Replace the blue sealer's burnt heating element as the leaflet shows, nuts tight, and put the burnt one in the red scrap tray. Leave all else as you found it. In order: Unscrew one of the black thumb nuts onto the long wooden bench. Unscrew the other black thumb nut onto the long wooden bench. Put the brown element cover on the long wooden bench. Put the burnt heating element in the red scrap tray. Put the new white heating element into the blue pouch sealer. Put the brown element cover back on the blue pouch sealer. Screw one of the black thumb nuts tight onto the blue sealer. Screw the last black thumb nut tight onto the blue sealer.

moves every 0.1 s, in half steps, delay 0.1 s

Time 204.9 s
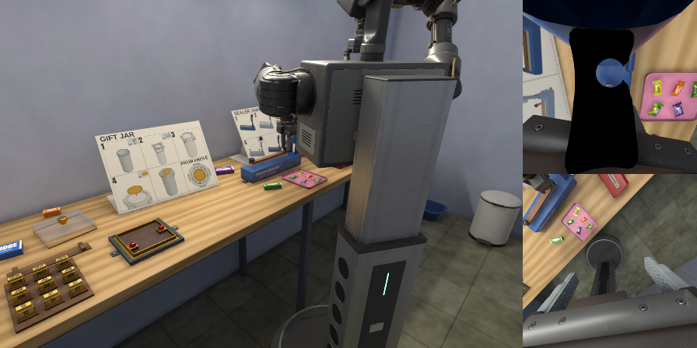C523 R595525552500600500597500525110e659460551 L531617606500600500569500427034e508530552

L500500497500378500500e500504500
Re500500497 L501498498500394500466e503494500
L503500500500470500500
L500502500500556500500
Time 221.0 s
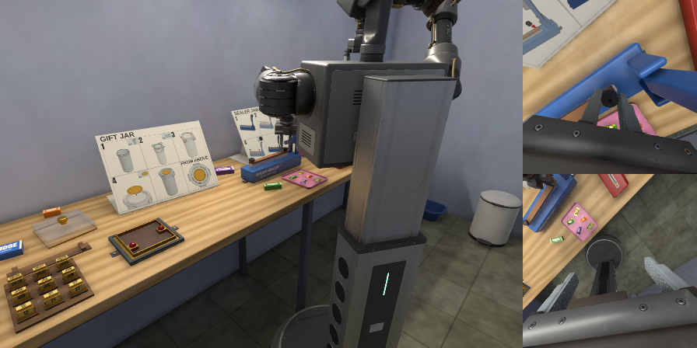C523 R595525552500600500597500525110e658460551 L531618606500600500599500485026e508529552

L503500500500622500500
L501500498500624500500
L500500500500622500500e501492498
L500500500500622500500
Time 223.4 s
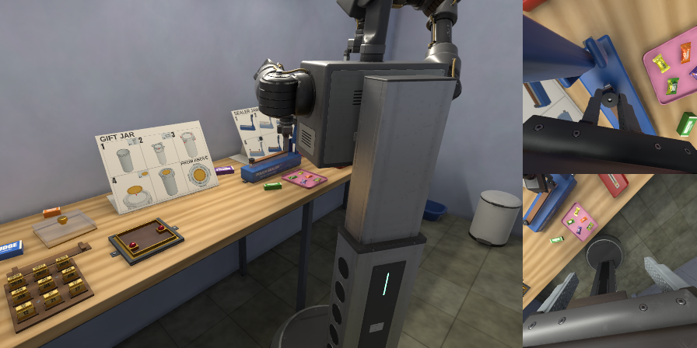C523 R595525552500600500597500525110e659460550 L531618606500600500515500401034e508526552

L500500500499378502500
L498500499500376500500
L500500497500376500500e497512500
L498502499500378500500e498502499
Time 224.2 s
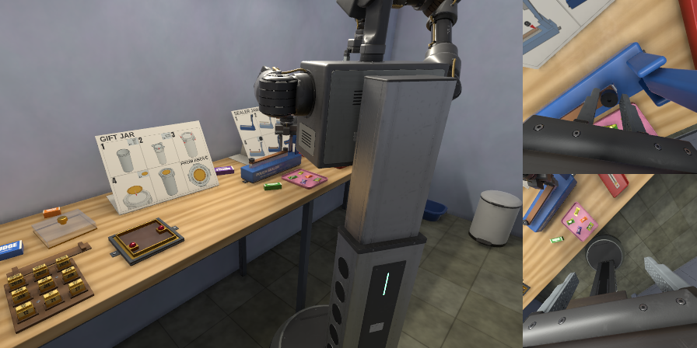C523 R595525552500600500597500525110e659460550 L531618606500600500599500485025e508529552

L503500500500622500500
L500500500500624500500
L500500500500624500500e501490498
L500500500500622500500e500500500
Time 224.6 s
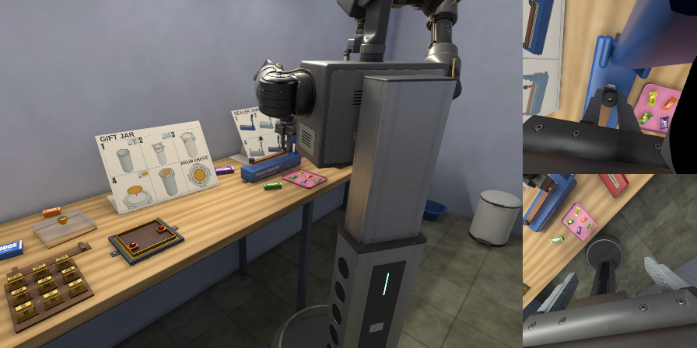C523 R595525552500600500597500525110e658460551 L531618606500600500556500417024e509524552

L500500500500612500510
L500500500500562500500e501504498
L500500500500488500500e501502498
hold
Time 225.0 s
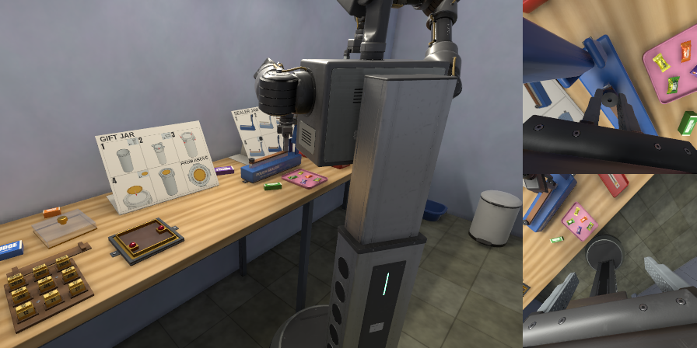C523 R595525552500600500597500525110e659460551 L531618606500600500503500400034e508525552

hold
hold
hold
hold
L500500500500492500500
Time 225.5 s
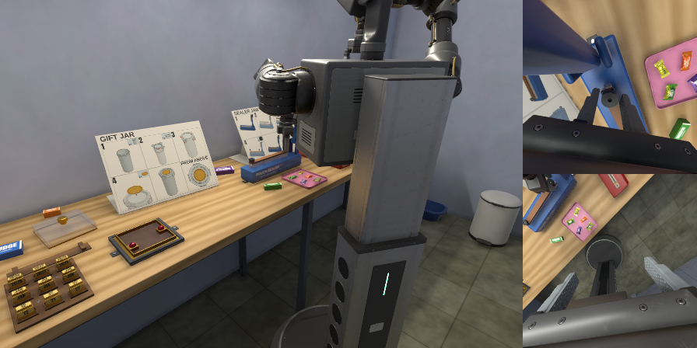C523 R595525552500600500597500525110e659459551 L531618606500600500516500401034e509524552

L500500500500454500500
L500500500500410500500
L498500499500384500500
L498500499500384500500
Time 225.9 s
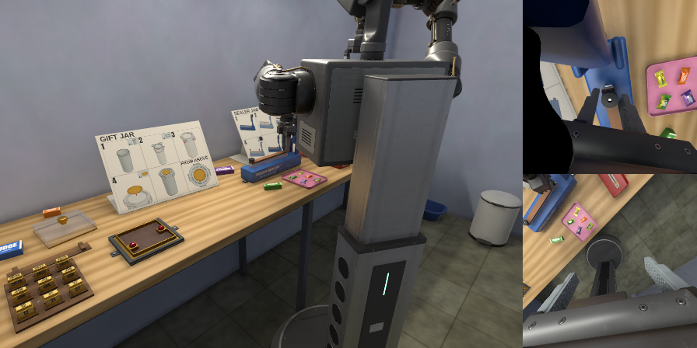C523 R595525552500600500597500525110e659459551 L531618606500600500553500415034e508528552

L498500499500406500500
L500500500500434500500
L500500500500464500500
hold
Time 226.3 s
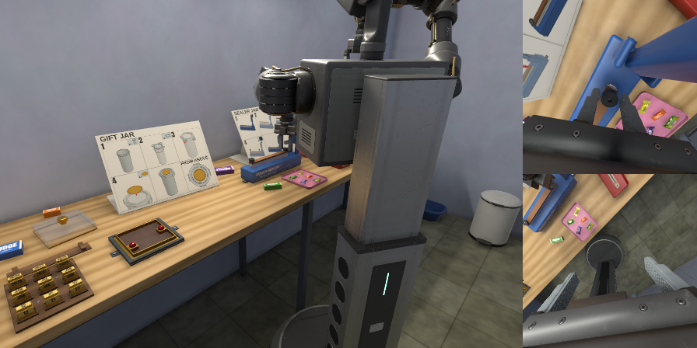C523 R595525552500600500597500525110e659459551 L531618606500600500591500458034e508531552

hold
L500498500500502500465
hold
L500500500500500500500
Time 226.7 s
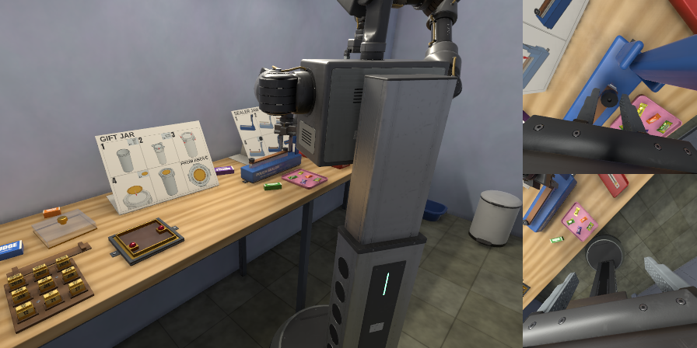C523 R595525552500600500597500525110e659459551 L531618606500600500592500460026e508531552

hold
hold
hold
L501500498500516500500
L501500498500534500500
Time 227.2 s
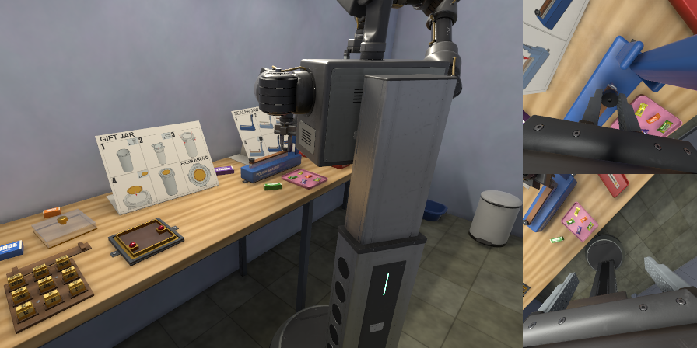C523 R595525552500600500597500525110e659459551 L531618606500600500592500460025e508531552

L500500500500546500500
L500500500500546500500
L500500500500544500500e500484500
L500500500500544500500
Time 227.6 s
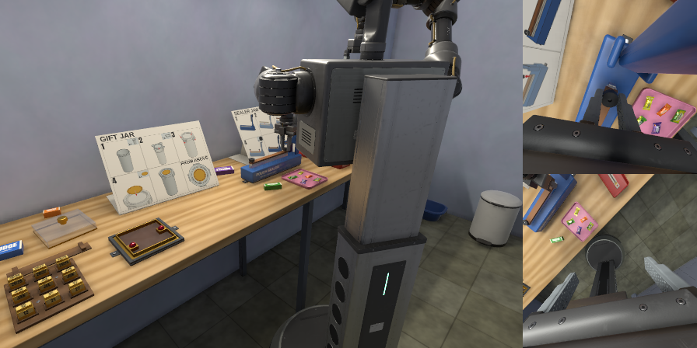C523 R595525552500600500597500525110e659459551 L531618606500600500577500436024e508529552

L500500500500538500500
L500500500500528500500
L500500500500494500500
hold
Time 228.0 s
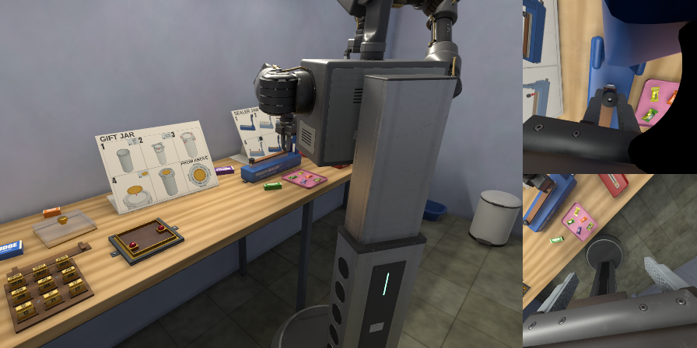C523 R595525552500600500597500525110e659459551 L531618606500600500563500422024e508528552

hold
hold
hold
L500500500500496500514
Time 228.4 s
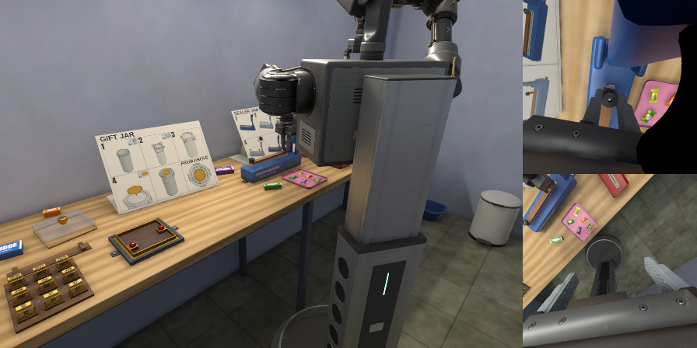C523 R595525552500600500597500525110e659459551 L531618606500600500567500426024e508528552

hold
hold
hold
L500494500
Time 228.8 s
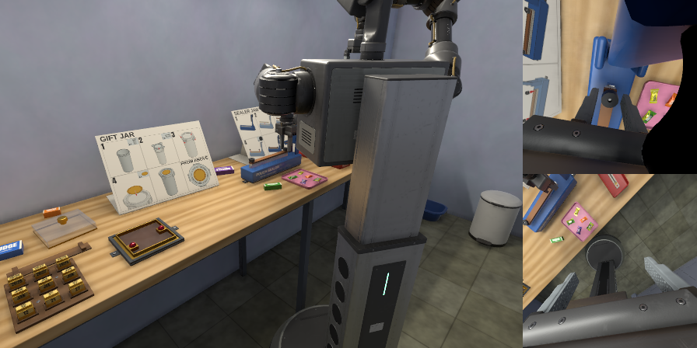C523 R595525552500600500597500525110e659459551 L531618606500600500568500427038e508528552

L498480499
L498462499
L497444498
L493428493500500500512
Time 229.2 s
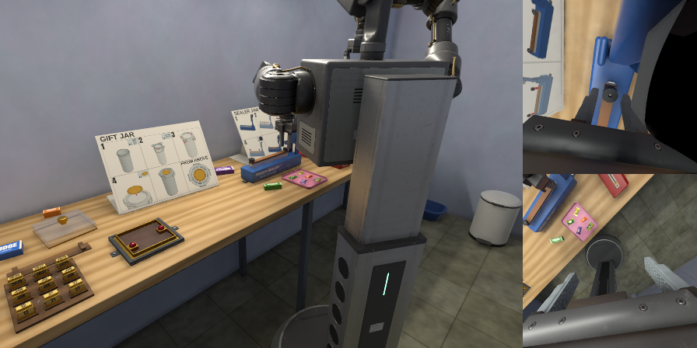C523 R595525552500600500597500525110e659459551 L531612606500600500568500427038e507524552

L482416480e455426488
L472410470500500500522e444416483
L465410463e441412476
L466416464498500499507e451420473
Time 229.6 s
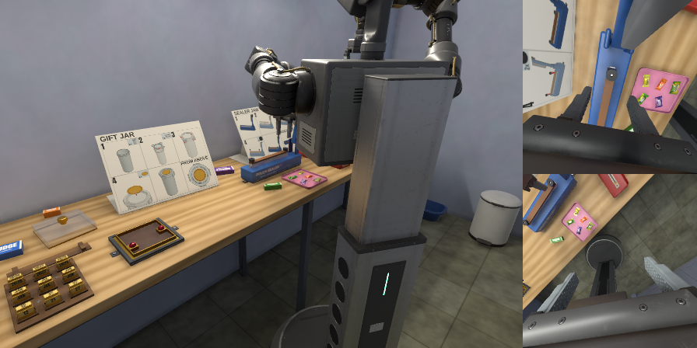C523 R595525552500600500597500525110e659459551 L526595601500600501568501427060e497509549

L470430469e460436474
L477442477498500499503e472446478
L484458481e481458482
L489470488e488472486
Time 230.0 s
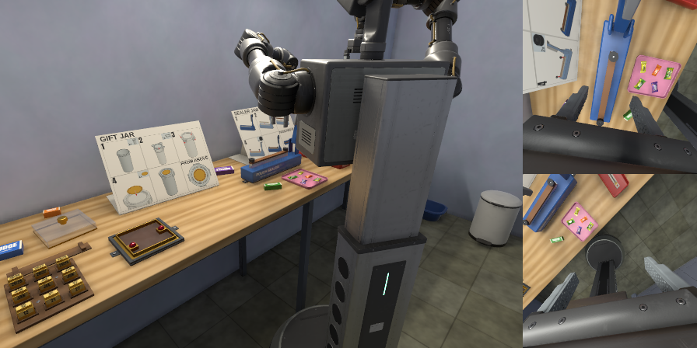C523 R595525552500600500597500525110e659459551 L521583596500600500568500427070e490497544

L495486494
hold
hold
hold
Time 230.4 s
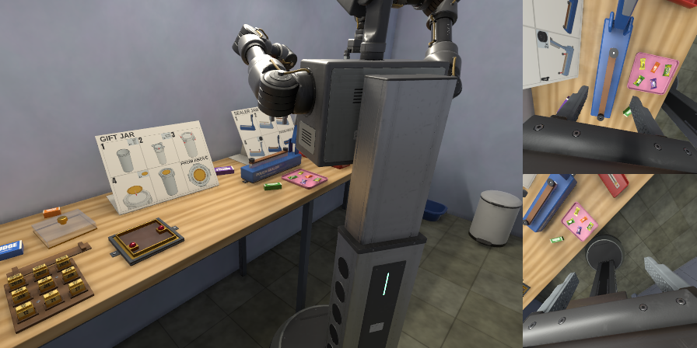C523 R595525552500600500597500525110e659459551 L520581595501600500568500427070e489496543

hold
hold
hold
L498500499
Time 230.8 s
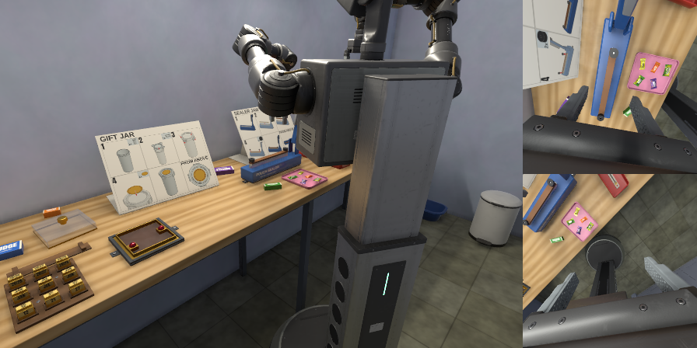C523 R595525552500600500597500525110e659459551 L520581595500600500568500427070e489496543

hold
hold
hold
hold
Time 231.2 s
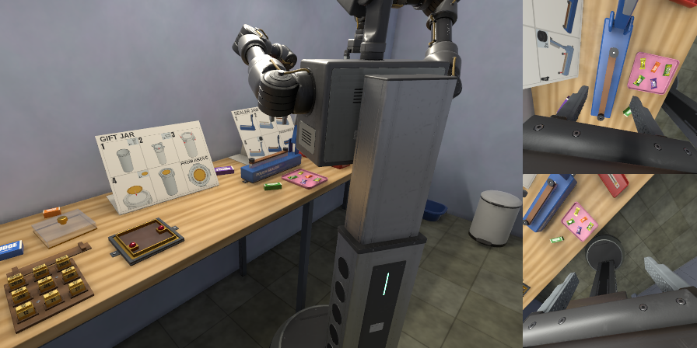C523 R595525552500600500597500525110e659459551 L520581595500600500568500427070e489496543

done
